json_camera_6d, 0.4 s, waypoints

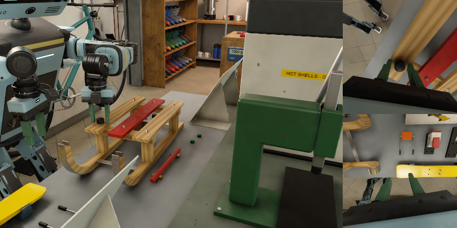R -373 61 859, 0 92 38, -19 38 -91, 46. L -264 19 1157, -1 93 37, 100 2 -2, 42. Base. Camera 1436, 1 -93 -38
{"right": {"position": [-0.373, 0.061, 0.859], "rotation": [0.981, 0.069, -0.178, -0.191, 0.377, -0.906], "gripper": 0.046}, "left": {"position": [-0.264, 0.019, 1.157], "rotation": [0.025, -0.374, 0.927, 1.000, 0.017, -0.020], "gripper": 0.042}, "base": [0.000, 0.000, 0.000]}

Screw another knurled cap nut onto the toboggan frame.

{"right": {"position": [-0.374, 0.062, 0.859], "rotation": [0.981, 0.070, -0.178, -0.192, 0.377, -0.906], "gripper": 0.045}, "left": {"position": [-0.264, 0.010, 1.153], "rotation": [0.026, -0.373, 0.927, 1.000, 0.017, -0.021], "gripper": 0.050}, "base": [0.001, 0.000, 0.000]}
